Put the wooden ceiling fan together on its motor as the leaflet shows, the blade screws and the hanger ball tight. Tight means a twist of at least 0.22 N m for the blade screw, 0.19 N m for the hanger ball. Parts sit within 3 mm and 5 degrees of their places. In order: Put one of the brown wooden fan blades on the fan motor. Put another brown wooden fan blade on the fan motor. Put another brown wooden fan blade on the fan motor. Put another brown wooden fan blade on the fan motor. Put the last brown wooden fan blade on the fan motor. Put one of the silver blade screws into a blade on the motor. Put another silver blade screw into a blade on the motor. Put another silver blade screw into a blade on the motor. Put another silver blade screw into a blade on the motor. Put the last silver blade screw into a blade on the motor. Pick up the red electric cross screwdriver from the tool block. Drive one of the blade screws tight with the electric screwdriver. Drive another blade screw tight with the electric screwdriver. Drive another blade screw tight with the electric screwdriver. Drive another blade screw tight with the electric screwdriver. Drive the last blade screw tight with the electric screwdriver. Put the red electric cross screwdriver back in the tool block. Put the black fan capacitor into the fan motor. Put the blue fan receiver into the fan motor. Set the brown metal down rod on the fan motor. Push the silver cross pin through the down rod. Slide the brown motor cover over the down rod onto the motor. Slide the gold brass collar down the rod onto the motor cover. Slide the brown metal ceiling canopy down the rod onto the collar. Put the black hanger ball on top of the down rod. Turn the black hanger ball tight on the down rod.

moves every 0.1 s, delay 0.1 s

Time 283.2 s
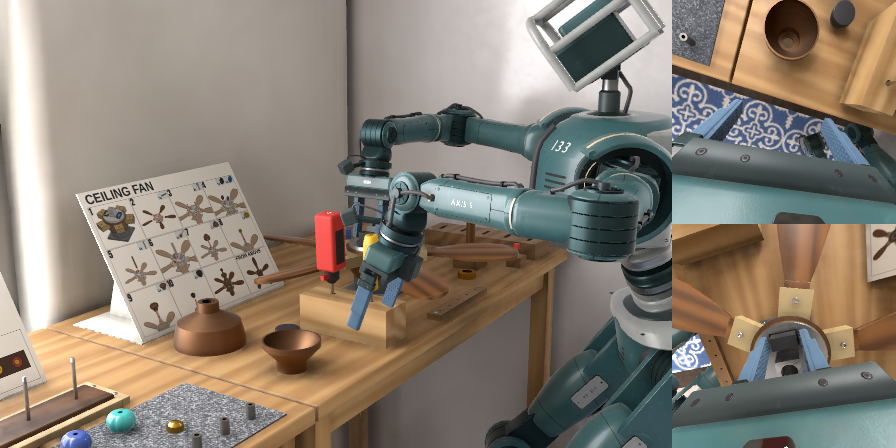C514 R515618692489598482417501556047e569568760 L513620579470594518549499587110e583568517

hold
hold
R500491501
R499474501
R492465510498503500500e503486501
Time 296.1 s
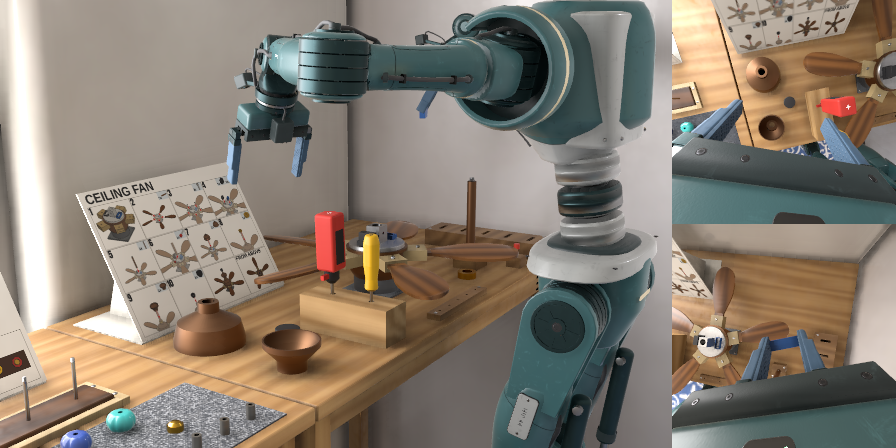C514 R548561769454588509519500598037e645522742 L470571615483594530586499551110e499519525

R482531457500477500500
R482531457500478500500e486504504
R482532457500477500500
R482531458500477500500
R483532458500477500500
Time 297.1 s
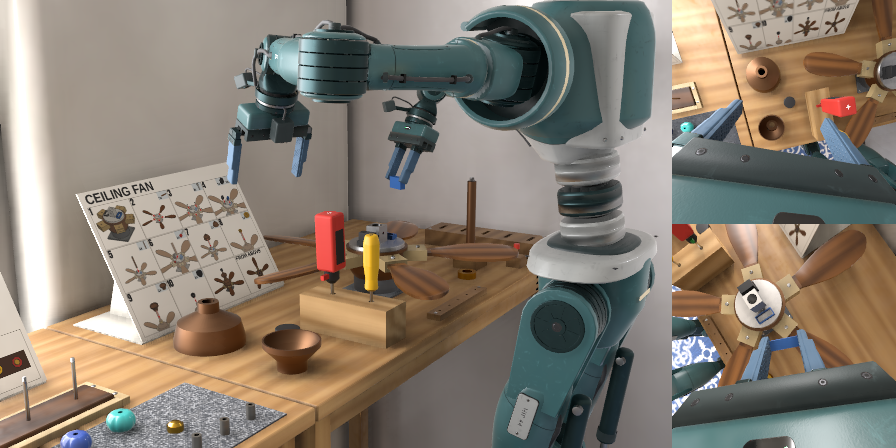C514 R531595723463588471439500579037e625532744 L470570615483594530586499551110e499519525

R489524469500484500500
R491519475500487500500
R493513483500490500500
R495509488500493500500
R498504494
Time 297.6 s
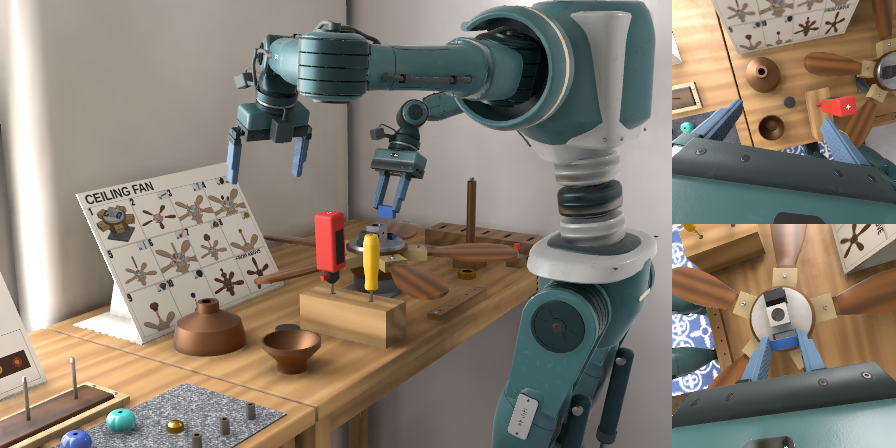C514 R525607708473588462419500559037e612538742 L470570615483594530586499551110e499519525

R500501498500499500500
hold
hold
R500510501
R500518501
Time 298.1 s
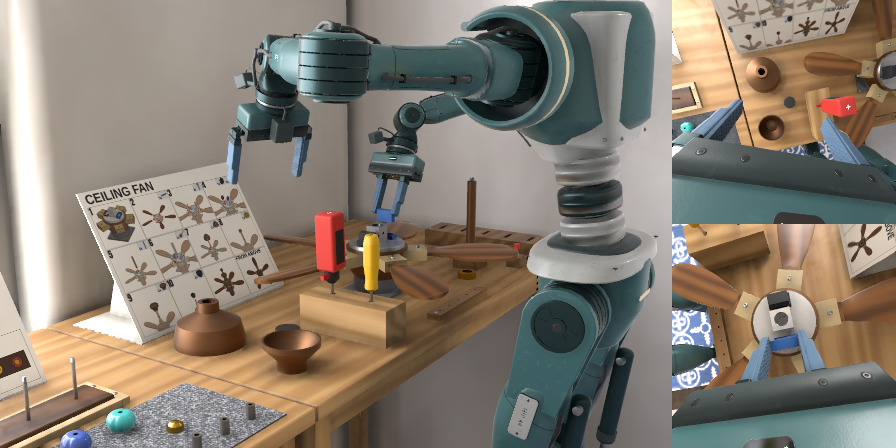C514 R524608706474588461417500556037e610539742 L470570615483594530586499551110e499519525

R500517500
R499510500
R500510500
R500512500
R500509500
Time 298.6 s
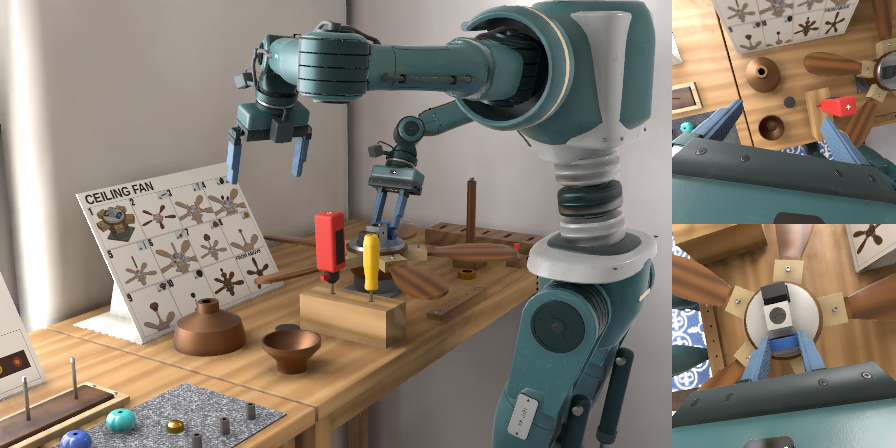C514 R524616706474588461417500556037e609543741 L470570615483594530586499551110e499519525

hold
hold
R500502501500500500513
hold
hold
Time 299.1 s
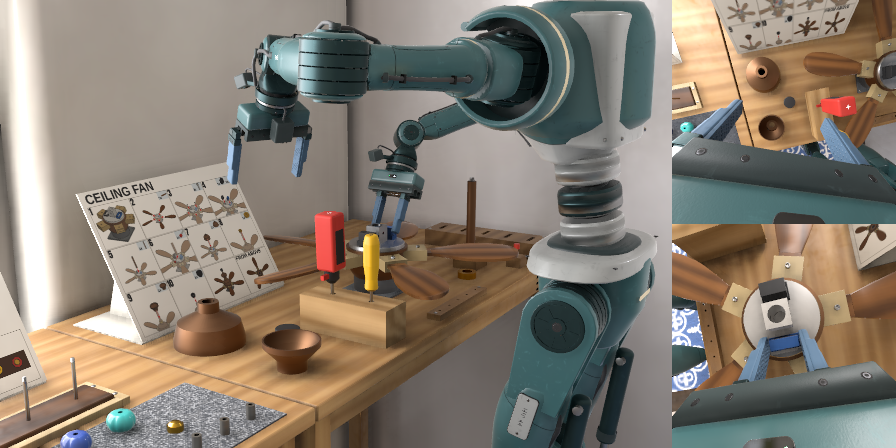C514 R524618706474588461417500556045e609544740 L470571615483594530586499551110e499519525

hold
R500490500e500492502
R500474501
R506469511499499500500
R516479528499497501500
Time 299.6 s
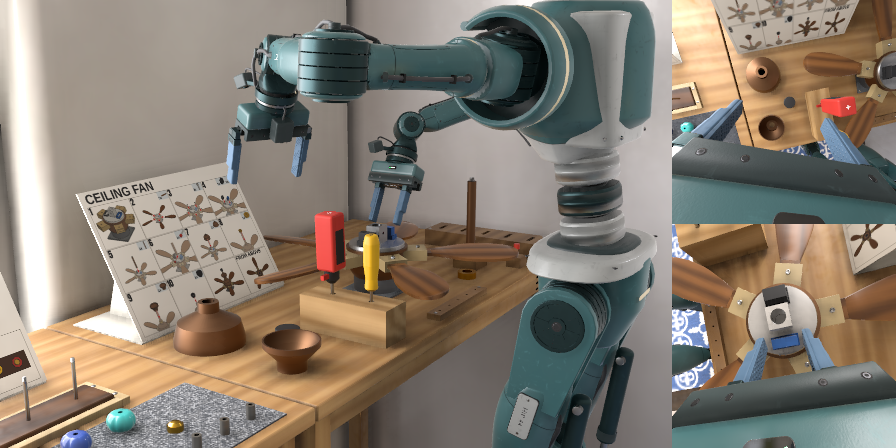C514 R524611707474588460417500556050e609541741 L470570615483594530586499551110e499519525

R523490542498496501500
R525495547499496501500
R525497548501496500500e520495502
R526498547502496500500e516493502
R528498547503497499500e516495501
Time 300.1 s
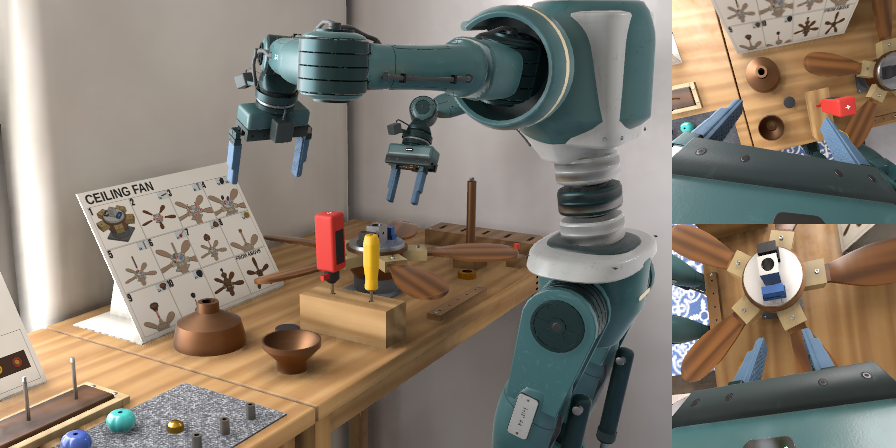C514 R536606730475587458413499550050e621538743 L470570615483594530586499551110e499519525

R530500545503498499500e515495501
R533500544504498499500
R536500541505497498500
R542500534505497498500
R547501525504498498500
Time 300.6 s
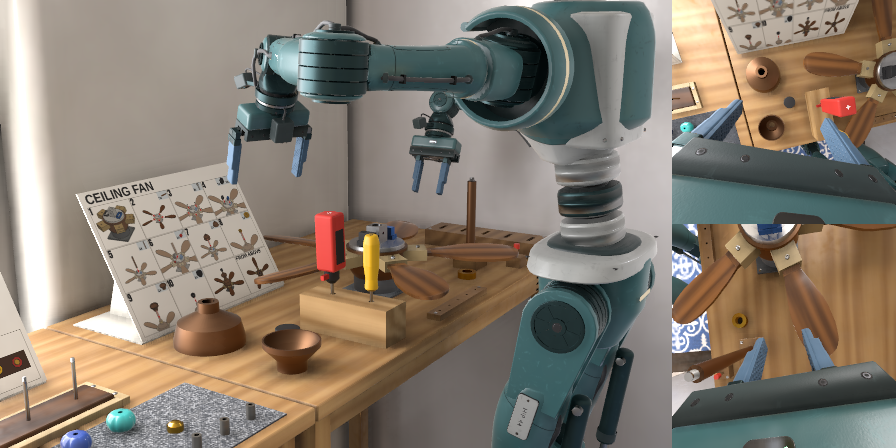C514 R553606753479591463411498545050e630535744 L470570615483594530586499551110e499519525

R548501511503498497500
R548502497501497497500
R542502489500497498500
R531501487500498498500
R519501490
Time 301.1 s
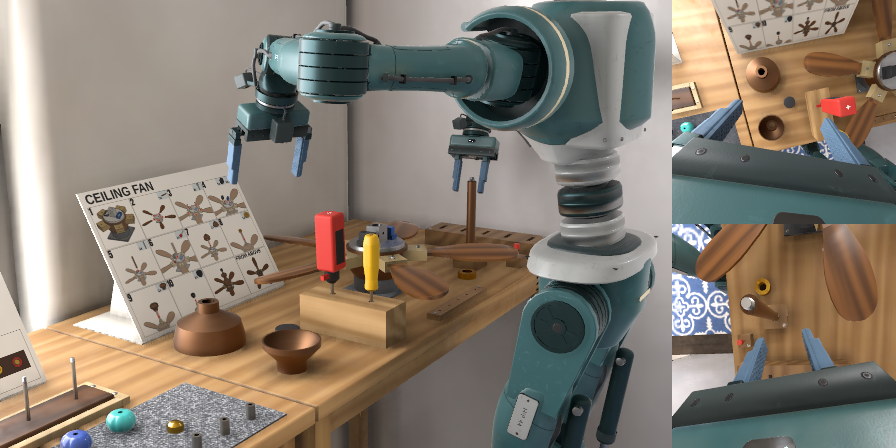C514 R578606755484593466409499541050e648531741 L470570615483594530586499551110e499519525

R508500495
R502500499
hold
hold
R495504491500500500494
R491507482
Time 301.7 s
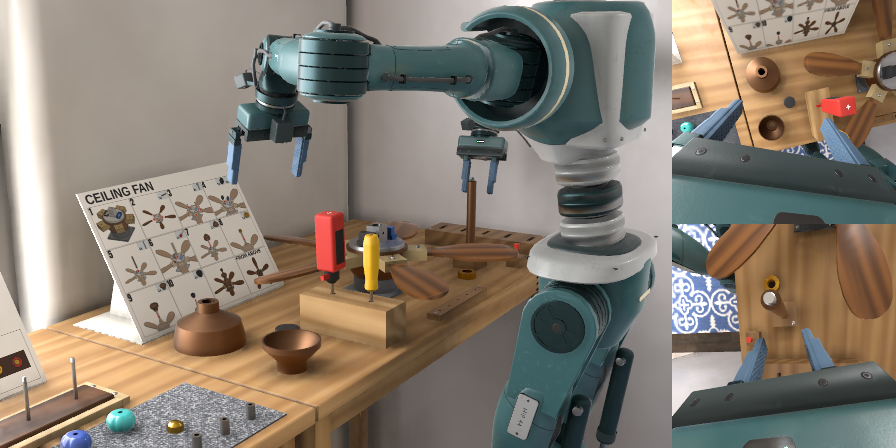C514 R581606753485593466409500541050e652530739 L470570615483594530586499551110e499519525

R490509478
R491508479
R492506483
R494505487e495499502
R496503492
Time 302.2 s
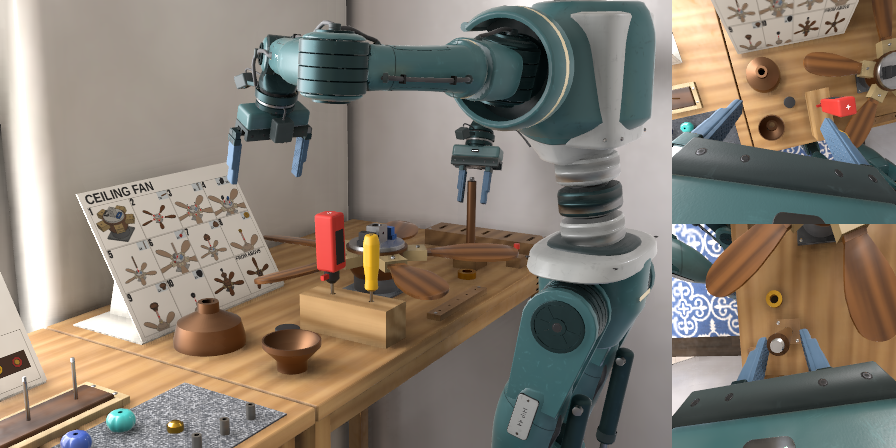C514 R576611743485593466409500541044e651531740 L470570615483594530586499551110e499519525

R498500498500500500500
R500500500
hold
R500500500500500500460
R500500500500500500460
R500500500500500500461
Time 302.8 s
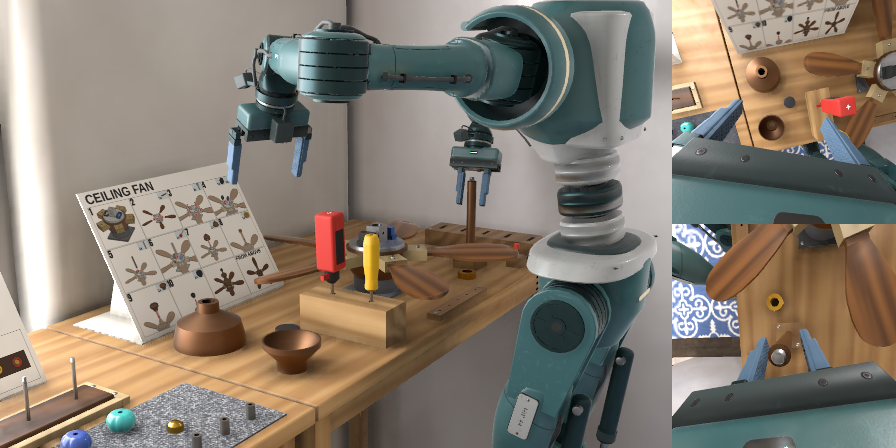C514 R576611742485593466409501541043e650531740 L470571615483594530586499551110e499519525

hold
hold
hold
R500497500
R500483500
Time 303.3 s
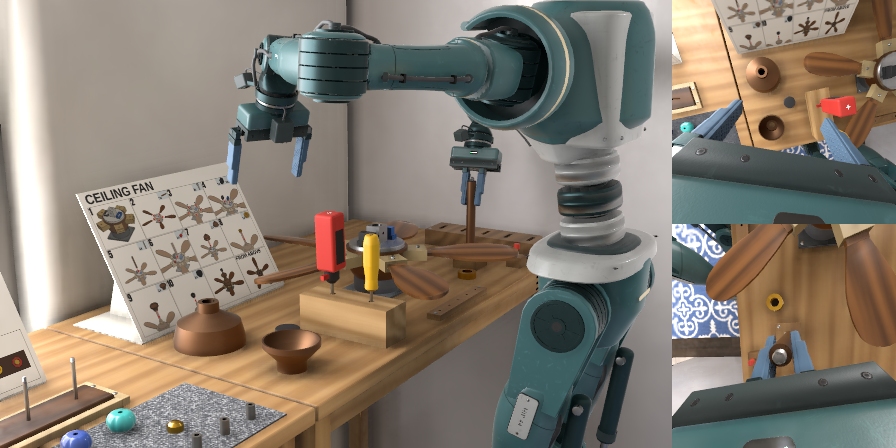C514 R576611742485593466409501541020e650531740 L470570615483594530586499551110e499519525

R498467500
R487460495
R474461489499500501500
R465466484
R461469482499500501500
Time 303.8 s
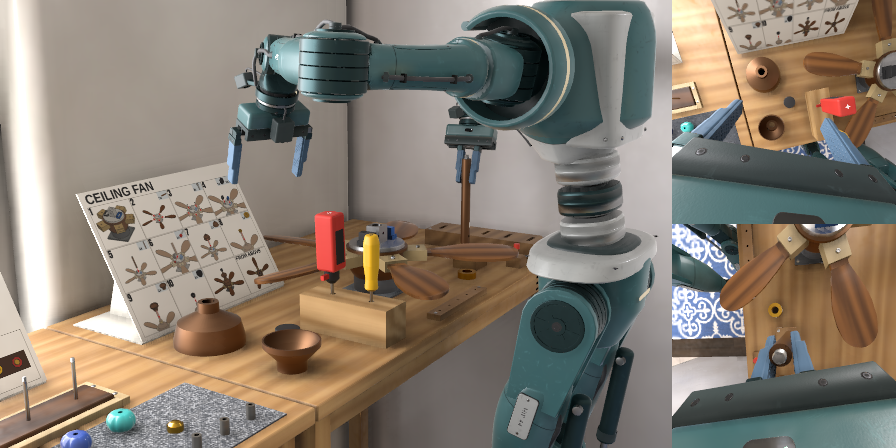C514 R570596739485593466409500541020e650528740 L470570615483594530586499551110e499519525

R460470481499501501500
R460469481e466494508
R460471480499500500500
R460472478
R461475475499500501500
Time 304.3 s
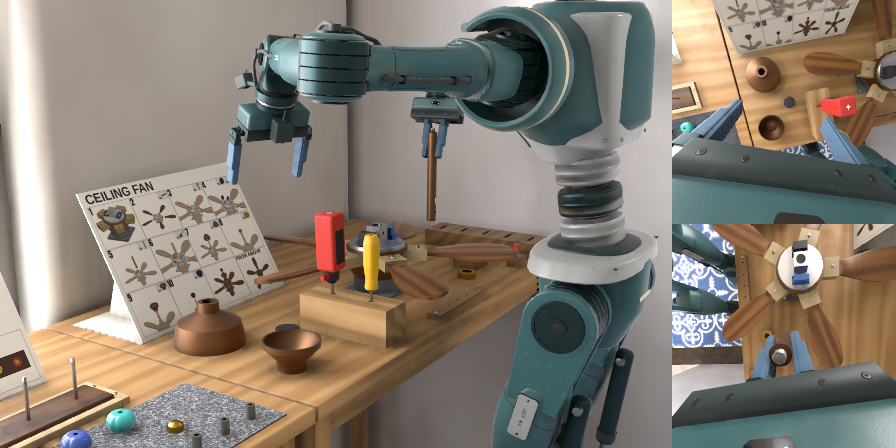C514 R552581730484592465409500542020e634527744 L470571615483594530586499551110e499519525

R462477472
R463482468500499500500
R463487465
R467493464501500500500e462493495
R472499465
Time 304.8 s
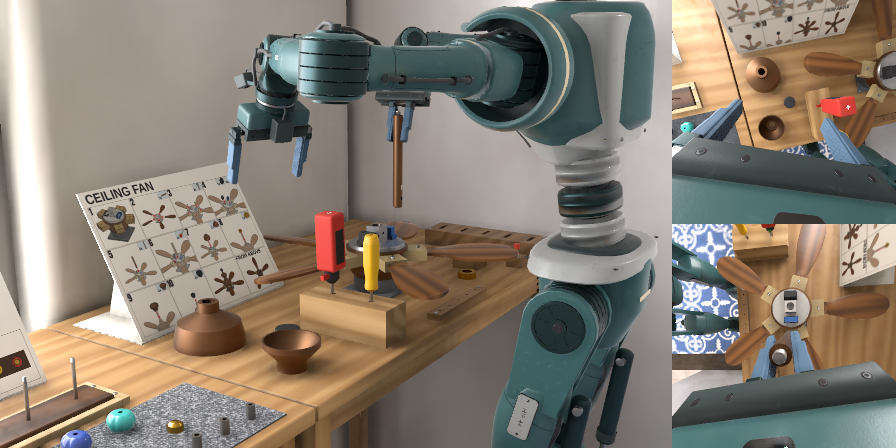C514 R529569713485592464408501540020e612525744 L470570615483594530586499551110e499519525

R479502469501500500500
R485504477
R492502488
hold
R501499500
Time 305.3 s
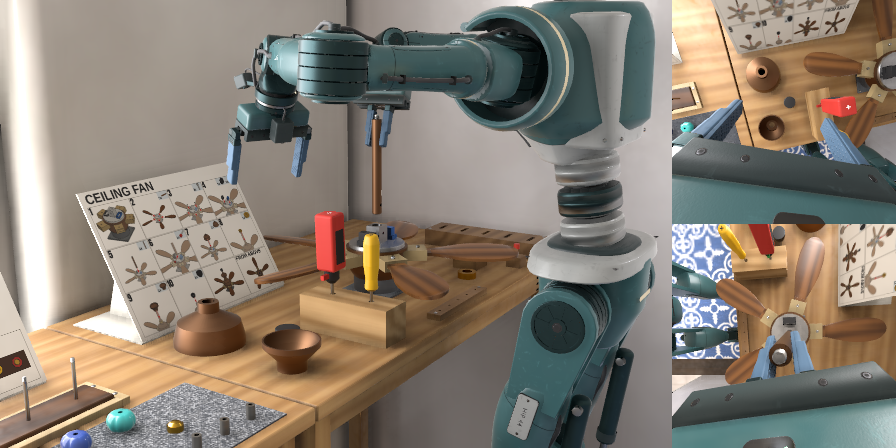C514 R519570698485592465409501541020e599524740 L470571615483594530586499551110e499519525

hold
R500501500
R500508500501500500500
R501515500
R501514500
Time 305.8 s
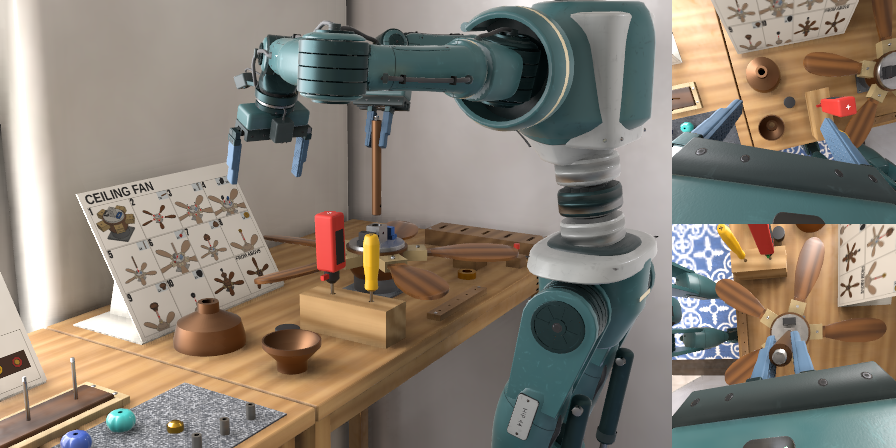C514 R519571698485593465409500541020e600525740 L470571615483594530586499551110e499519525

R500509500
R500508500
R500509500
R500506500
hold
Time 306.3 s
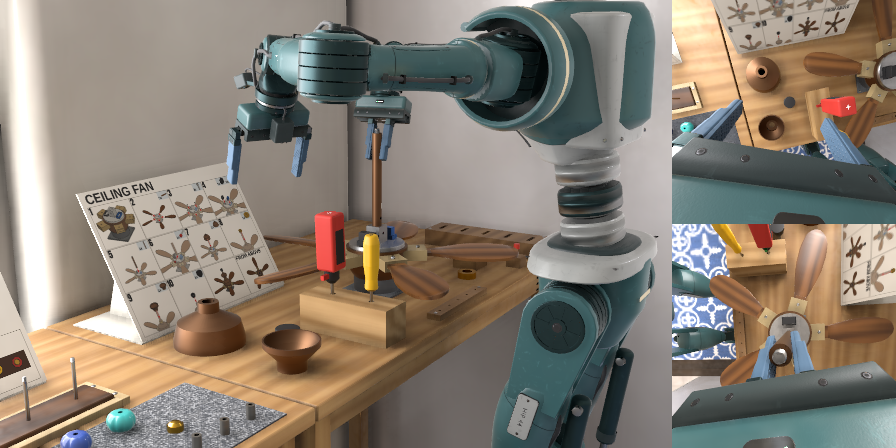C514 R520577698485593465409500541020e600528740 L470571615483594530586499551110e499519525

hold
hold
R501509500
R501518500500500499500e498505499
R500519501e498504499
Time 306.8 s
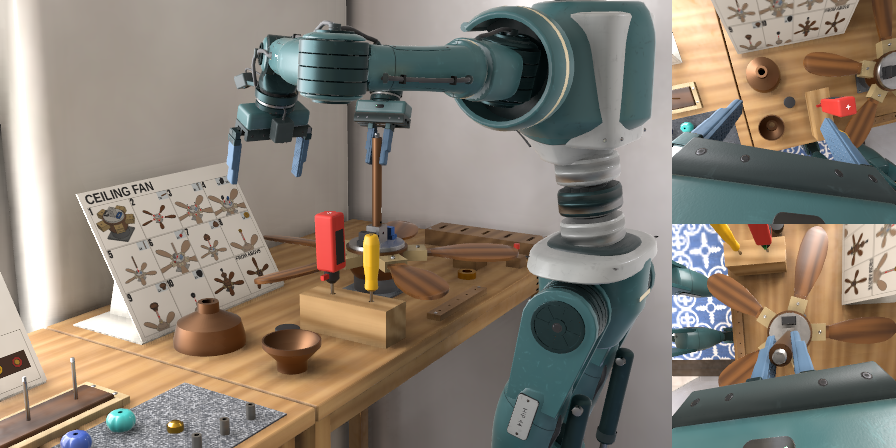C514 R520581698485593466409500541020e600528740 L470570615483594530586499551110e499519525

R500513501
R501506500
R501502500501500500500
hold
hold
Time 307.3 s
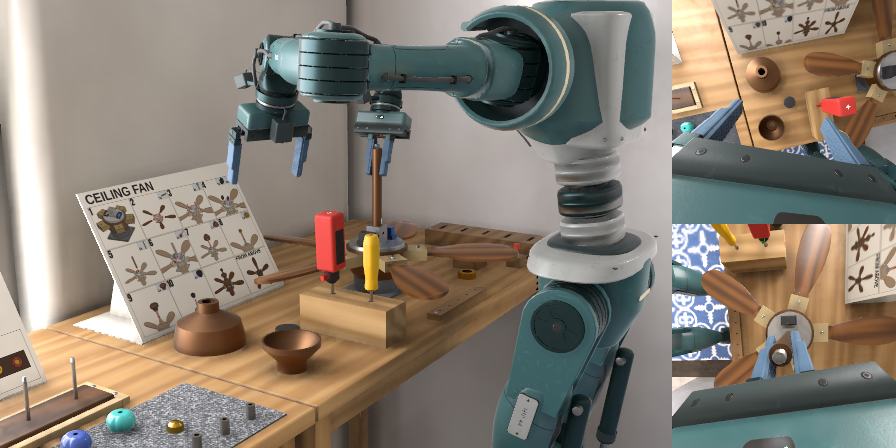C514 R520585698485593466409500541020e600530740 L470570614483594530586499551110e499519525

R500502501500500499516
hold
R500501500
hold
R501498502
R507494515
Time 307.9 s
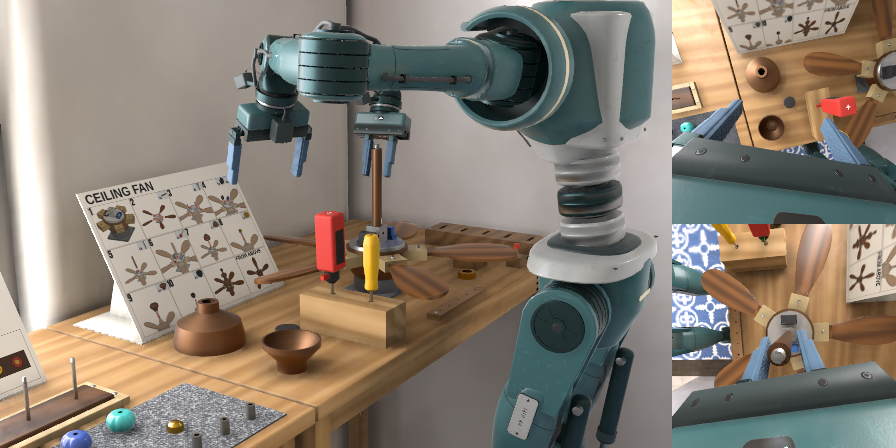C514 R520586698486593466409501541036e599530740 L470571615483594530586499551110e499519525

R515490528501500500500
R526496534505500498500
R535506533509500496500
R542517528513500494500
R546523524516500492500e527494504
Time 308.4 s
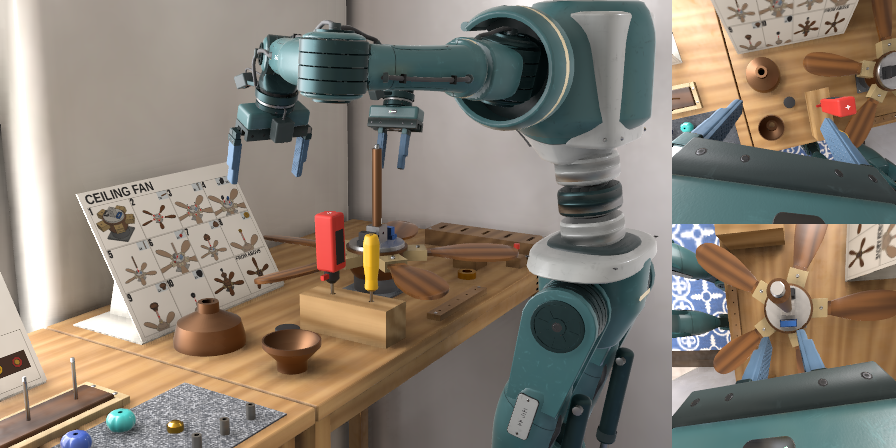C514 R530584712488595472409500541036e610528743 L470570615483594530586499551110e499519525

R547526521517500492500
R547526520517500492500
R547526520518500491500
R547526520518500491500
R547526519518499491500
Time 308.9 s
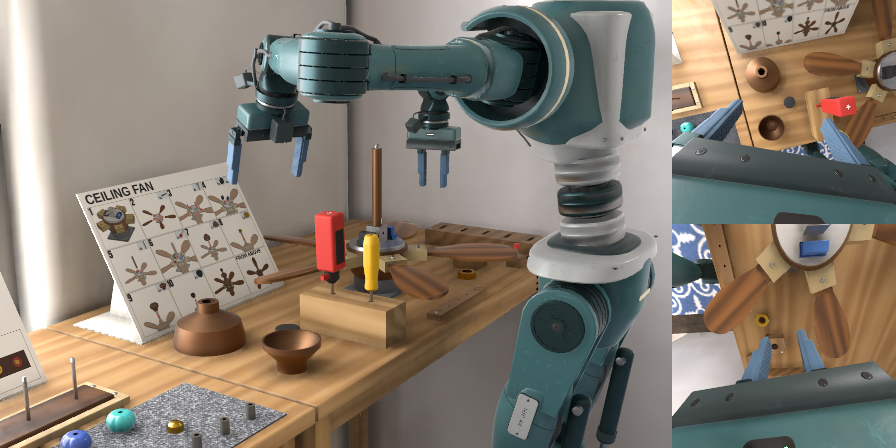C514 R554598724501600503409500541036e624528745 L470570615483594530586499551110e499519525

R547526518518499491500
R546525518518500491500
R547525518519500491500
R547525518519499491500e509507498
R546524517518500492500
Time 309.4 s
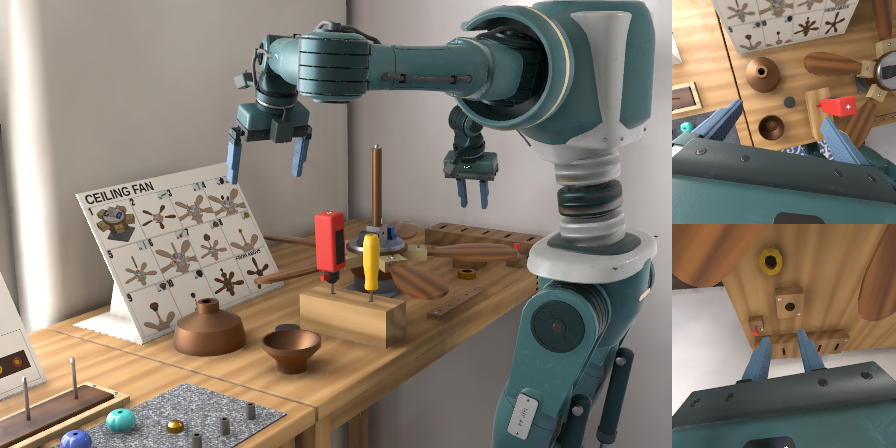C514 R579611735516592537408500540036e634532744 L470571615483594530586499551110e499519525

R543522517517501492500
R539519514515500492500
R532516512513500494500
R523511509509500496500
R513506504505500498500
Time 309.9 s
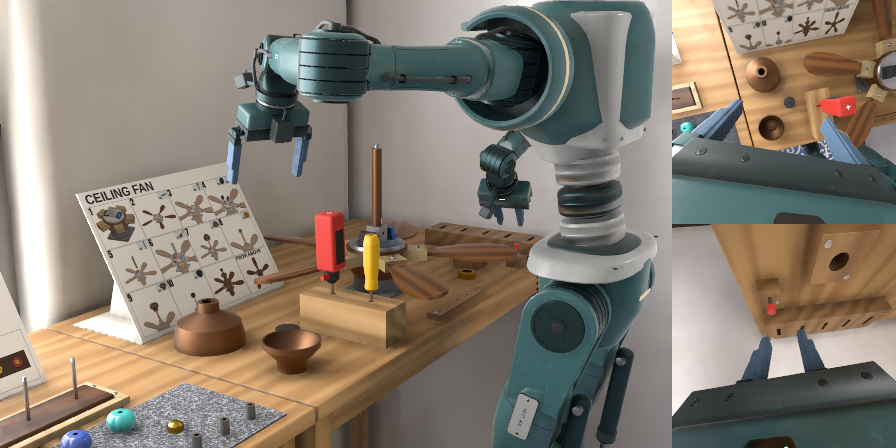C514 R601623743527574561409500540036e637537743 L470570615483594530586499551110e499519525

hold
R500500500
hold
R500502500500501500494
R500514500
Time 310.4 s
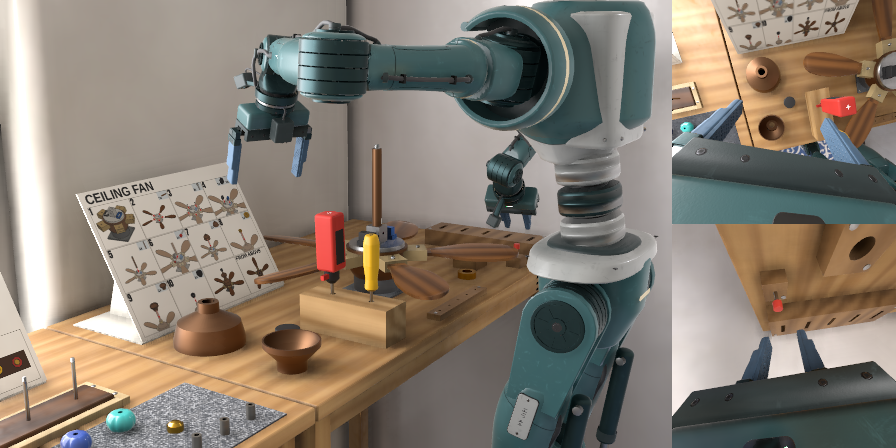C514 R604624744528571565409500540036e637538742 L470570615483594530586499551110e499519525

R499526500
R499527500
R500522500
R500513499
hold
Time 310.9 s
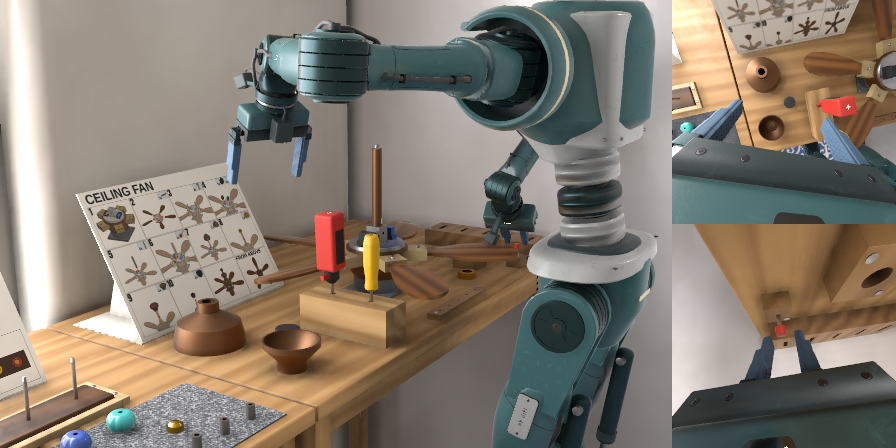C514 R604635744529571564409500541030e632544742 L470571615483594530586499551110e499519525

R500500500
hold
hold
hold
R500500500500500499470
hold
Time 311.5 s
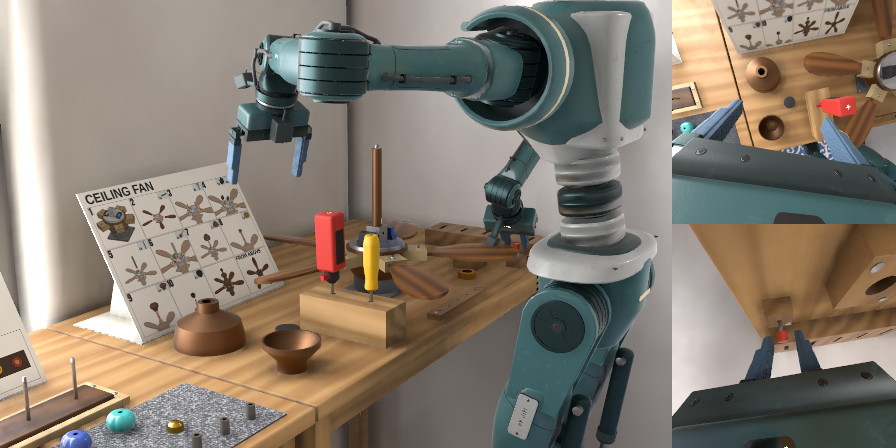C514 R604636744529571564409500541029e632544741 L470570615483594530586499551110e499519525

hold
hold
hold
hold
R500490500
R498473500499501501500
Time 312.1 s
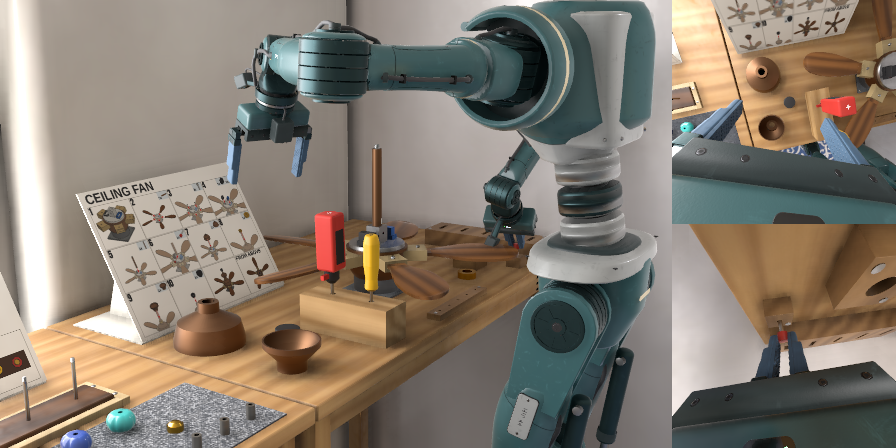C514 R604636744530571564409501541012e631545741 L470570615483594530586499551110e499519525

R488466497499505506500e510482503
R472473493498511513500e499487503
R459482490497515518500e489493503
R452487487496517522500
R452488482496518524500
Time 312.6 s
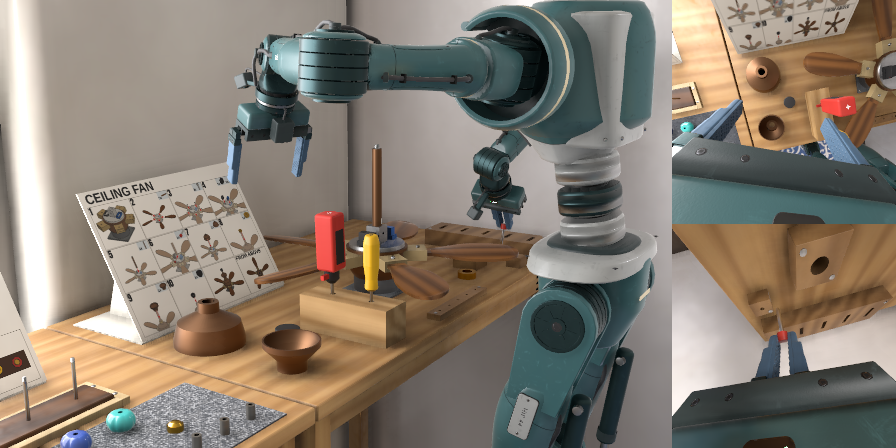C514 R594623742526577558416487554012e633538743 L470570615483594530586499551110e499519525

R453488477496518524500
R455489472495518525500
R459489469494517525500
R462490466493517525500
R464491463493517525500
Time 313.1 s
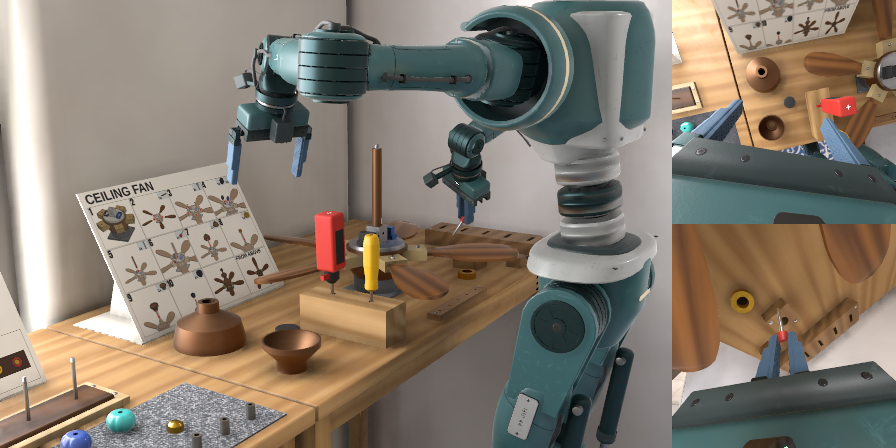C514 R570616728505589545451464579012e625540743 L470571615483594530586499551110e499519525

R467493461493517524500e485511497
R470494460493517525500e485512496
R473496461492517525500
R475498462492517524500
R477501465492517524500
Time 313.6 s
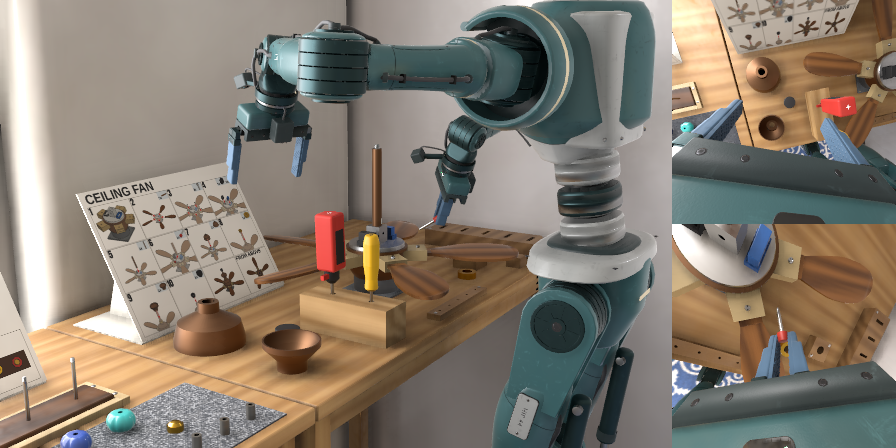C514 R553613707476591534496464593012e618547741 L470570615483594530586499551110e499519525

R478503469492518524500
R480506474493518523500
R483508480494517521500
R486509487495515518500e495522487
R488508491495513515500
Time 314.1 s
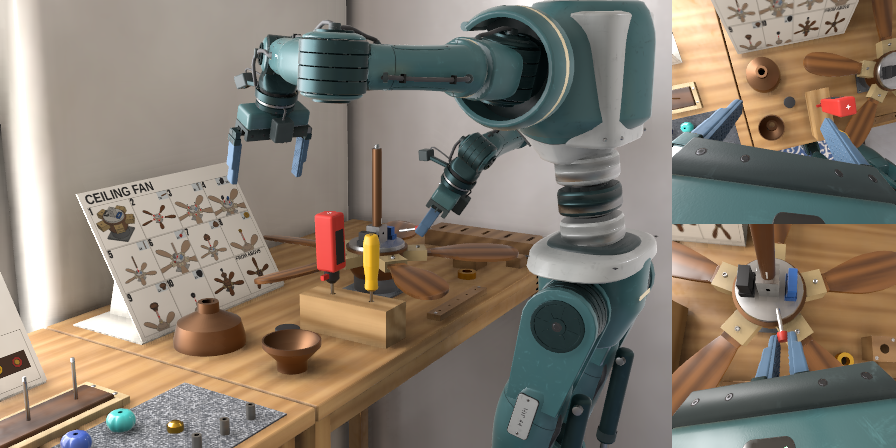C514 R542615692451580535539484591012e613562733 L470570615483594530586499551110e499519525

R491507494496511512500
R493506496497508510500
R496504497499505506500
hold
R499500500
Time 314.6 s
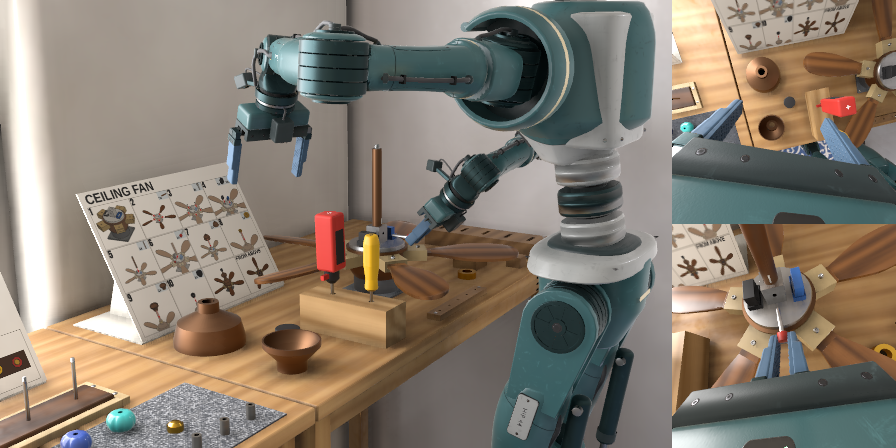C514 R537618688442572539556500583012e612570728 L470570615483594530586499551110e499519525

R500500501500500500500
hold
R497500502
R492500505500500501500
R490499507
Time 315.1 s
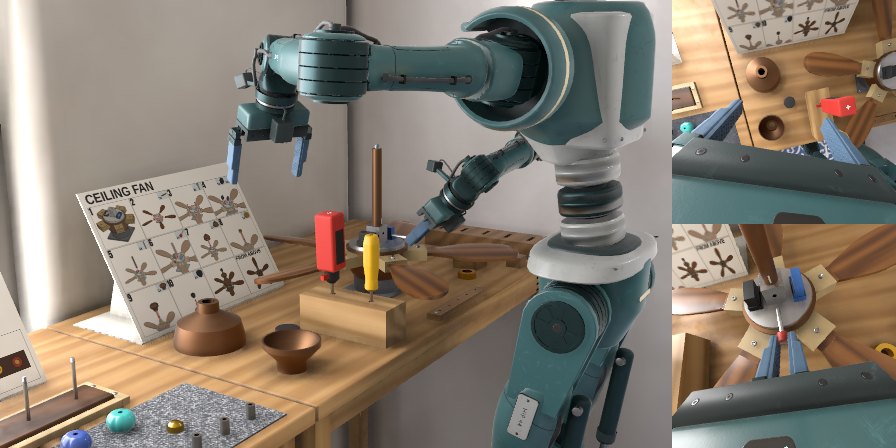C514 R537618689442571540557500582012e612570728 L470570615483594530586499551110e499519525

R492499506
R493499505
R492500505
R494500504
R497500502
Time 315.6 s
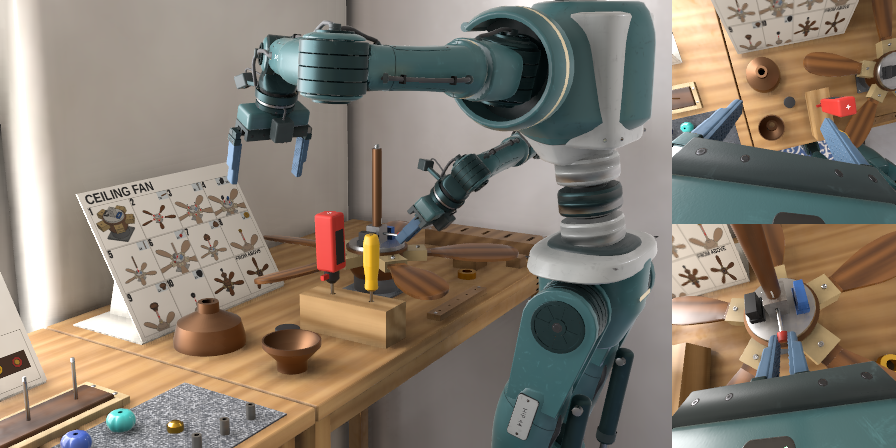C514 R532618692442571540557501582012e611569728 L470570615483594530586499551110e499519525

hold
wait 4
R501501500
hold
hold
R492500506500500500500e495495502
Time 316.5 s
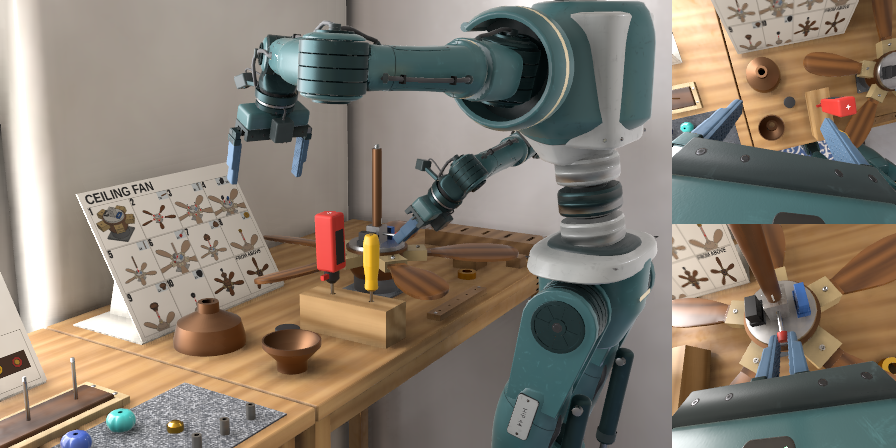C514 R531618692441571540557501582012e611569728 L470570615483594530586499551110e499519525

R484500512e492493503
R483500512
R489500509
R494500505
hold
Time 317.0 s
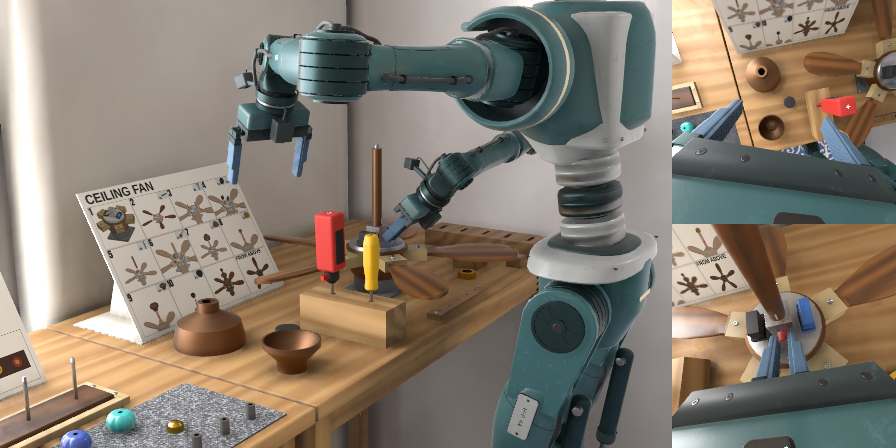C514 R526618696441571539556501583012e608567729 L470570614483594530586499551110e499519525

hold
hold
R499500501500500500512 L492513504503497503460
L483527508506493505460
L477539510508490507460
